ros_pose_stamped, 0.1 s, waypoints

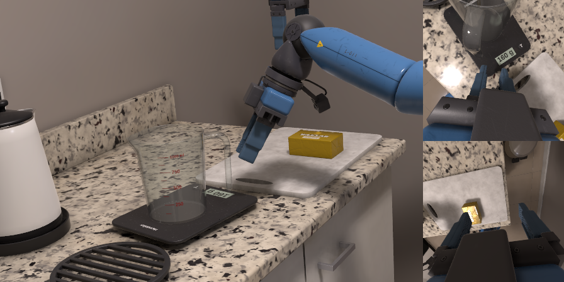R 682 -216 231, 0 0 -100, 0 -100 0, 94. L 575 180 104, 41 32 -86, 62 -79 0, 27. Camera -64 1184 483, 55 -78 -29, -83 -55 -10
right_pose: {position: {x: 0.6816, y: -0.2157, z: 0.2310}, orientation: {x: 1.000, y: 0.000, z: 0.000, w: 0.000}}
right_gripper: {position: 0.0940}
left_pose: {position: {x: 0.5749, y: 0.1802, z: 0.1035}, orientation: {x: -0.910, y: -0.315, z: -0.254, w: 0.088}}
left_gripper: {position: 0.0265}

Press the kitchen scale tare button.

right_pose: {position: {x: 0.6827, y: -0.2156, z: 0.2302}, orientation: {x: 1.000, y: 0.000, z: 0.000, w: 0.000}}
left_pose: {position: {x: 0.6709, y: 0.1732, z: 0.0893}, orientation: {x: -0.902, y: -0.309, z: -0.286, w: 0.099}}
left_gripper: {position: 0.0009}
